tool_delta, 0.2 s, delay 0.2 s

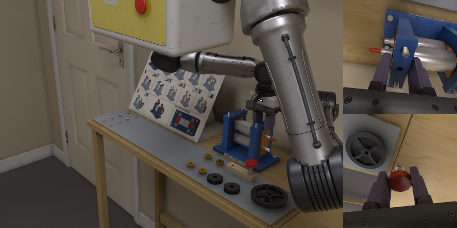R 349 530 873, 0 100 1, 95 0 -32, 34. L 292 526 1133, 0 100 0, -66 0 75, 32. Base. Camera 668, 0 40 92, 100 -1 0

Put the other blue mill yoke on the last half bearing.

R500500500500500500466 L500500488500500500504 B500500500
